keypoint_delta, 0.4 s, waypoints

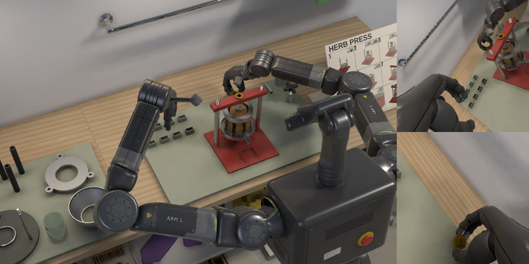R 117 1387 1445, 0 100 0, -71 0 70, 21, tips 15 26 124, 24 63 125, 6 62 125, -10 41 57, -22 41 52. L -92 1150 1090, 0 100 0, -9 0 -100, 40, tips 15 -20 125, 23 -75 125, 6 -74 125, -10 -40 66, -21 -39 60. Base. Camera 1434, -1 74 67, 100 1 0

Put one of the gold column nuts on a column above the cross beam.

R489403467492499511510499487t500509498i499496498m500497498r500501499l500501499 L500500500500500495500500504t500500500i500500500m500500500r500500500l500500499 B500500500
